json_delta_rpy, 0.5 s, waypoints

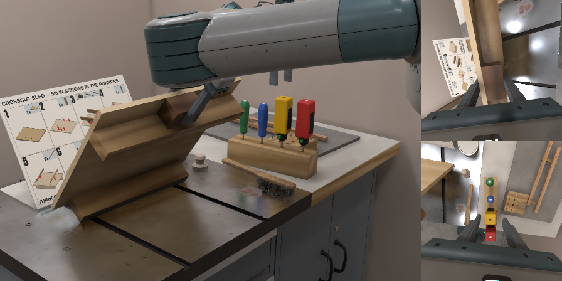R 406 -525 278, 0 0 -100, -51 -86 0, 62. L 611 -119 285, 52 -32 -79, -68 41 -61, 60. Base. Camera 309 1064 624, 18 -93 -32, -98 -19 1

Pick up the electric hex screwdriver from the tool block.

{"right": {"position": {"x": -0.8, "y": 0.0, "z": 0.5}, "rotation": {"roll": -0.1, "pitch": 0.0, "yaw": 0.0}}, "left": {"position": {"x": -87.9, "y": 53.6, "z": -82.2}, "rotation": {"roll": -11.7, "pitch": -18.4, "yaw": 1.2}, "grip": 0.16}, "base": {"forward": -0.1, "left": 0.1, "turn_left": 0.0}}
